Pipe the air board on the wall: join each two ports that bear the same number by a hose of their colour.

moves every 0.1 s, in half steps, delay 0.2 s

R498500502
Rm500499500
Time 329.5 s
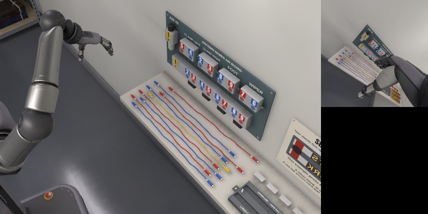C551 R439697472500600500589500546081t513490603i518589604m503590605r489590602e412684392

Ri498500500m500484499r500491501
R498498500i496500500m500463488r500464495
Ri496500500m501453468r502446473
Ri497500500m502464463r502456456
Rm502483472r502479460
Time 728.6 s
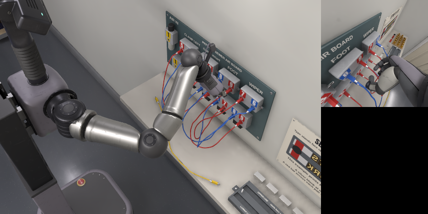C551 R540737469514584553565533431009t514524590i514556592m505536561r492535553e487721399

R397488581501464492500
R400492587500462490500
R402498590500462490500
R403504592500462490500
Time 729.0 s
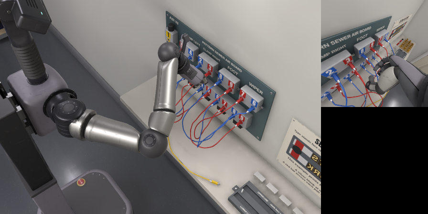C551 R520733482506583556581528448009t514524591i514555592m505536562r492534555e488721402

R403512594502462489500e515506562
R405518594502462489500e515514564
R409528593502462489500
R413536593501462492500
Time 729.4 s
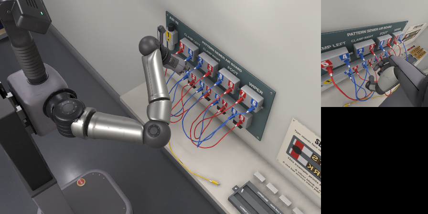C551 R506734495500583556591524465009t514524591i514555592m505536562r492534555e490721409

R416548590501462492500
R422558587502462489500
R430574577502462489500e499536551
R439586568502462489500e497544539
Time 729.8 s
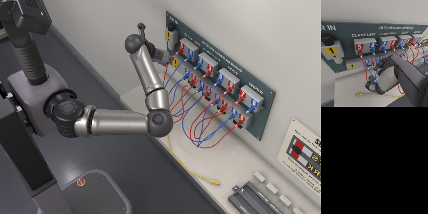C551 R491740511492583556597518487009t514524591i514555592m505536562r492534555e491723421

R451602553502462489500e494552523
R465612541502464489500e493556505
R479622522502464489500e491554485
R495624505500464490500e492550465
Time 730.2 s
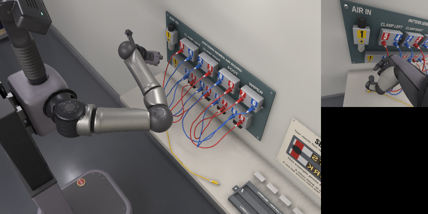C551 R480754523485583554599512509009t514524591i514555592m505536562r492534555e491730429

R508624488500464490500e491546447
R520620474500464490500e489540437
R528614463503466491500
R535608455503468491500
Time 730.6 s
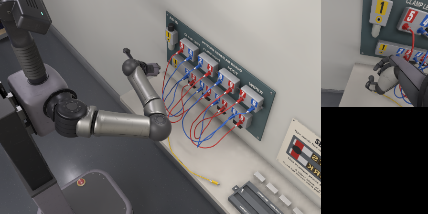C551 R478775526479584550595506530009t514524591i514555592m505536562r492534555e490739425

R538600451501474494500
R540592448501480494500
R533572456
R524552465
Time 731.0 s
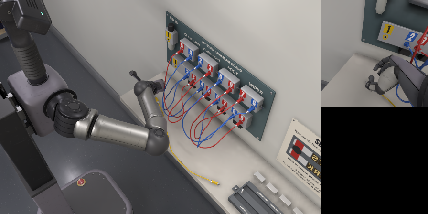C551 R484794519474584547588501547009t514524591i514555592m505536562r492534555e488743414

R513528481
hold
hold
hold
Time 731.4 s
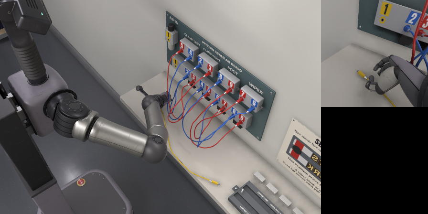C551 R489805512473585546586500552009t514524591i514555592m505536562r492534555e486744408

hold
R492508514e498514513
R484518527e497524527
R480528536498500500500e496532537
R480532536
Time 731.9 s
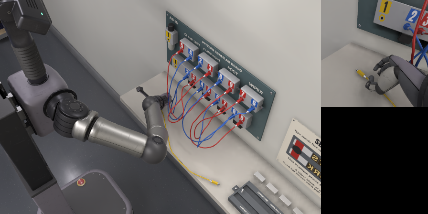C551 R489805512473585546586500552009t514524591i514555592m505536562r492534555e486745409

R486532525
R492528512
R496518503
hold
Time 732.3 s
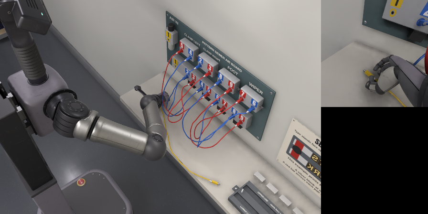C551 R486811518473585545586500552009t514524591i514555592m505536562r492534555e485750415

hold
Rt501503500i501495500
Rt501504500
Ri501495500
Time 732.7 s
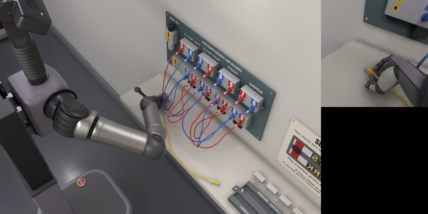C551 R485813518473585545586500552008t514524590i514555592m505536562r492534555e485751415

Ri500495500
Rt499500500i500499500
Rt500506496i501492495m500500499r500500499
Rt501515491i503485489m500500498r500500497
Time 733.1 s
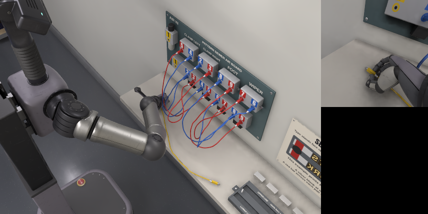C551 R485813518473585545586500552003t515527591i515550592m505536562r492534555e485751415

Rt503517489i504483488m500500497
Rt502514493i503486492m500500497
Rt502509496i502490495m500500497r500500498
R498498502t501509496m500500497r500500498
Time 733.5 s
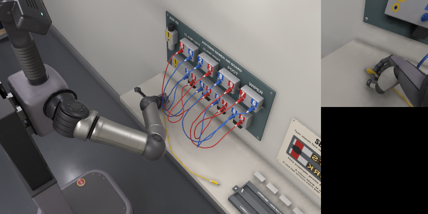C551 R485813518473585545586500552000t514529589i516548590m505536560r492534553e485751415

R498488500t502511494i503488493r500500498
R496474501i502489494m500500497r500500498
R491460495t501509496i502491495r500500498
R486456492m500500498r500501498
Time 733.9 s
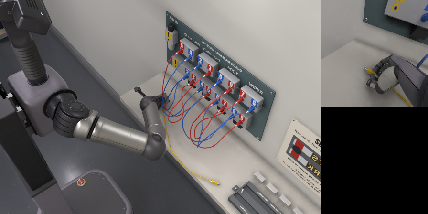C551 R485813518473585545586500552000t515529590i516547591m505536557r492534551e485751415

R486466492t501509495m500501498r500501498
hold
hold
Rm500501499r500501499
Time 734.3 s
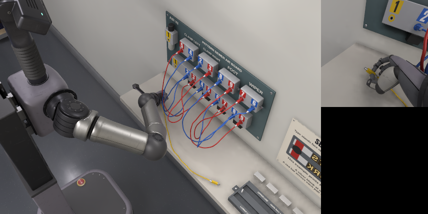C551 R484806517473585545586500551000t514529590i518547591m505537554r492535548e486747413

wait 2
R498498500
R493492497500504502500
R488484492500508502500
R479472485501518504500
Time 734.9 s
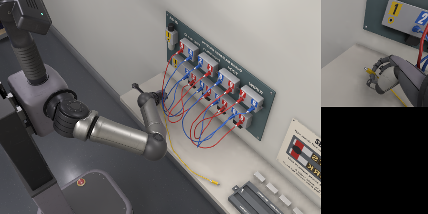C551 R484806517473585545586500552001t514529590i518547591m505538552r492536547e486747413

R472462481499526506500e495504485
R468454477499534508500
R466452478500540510500
R466452478500544510500
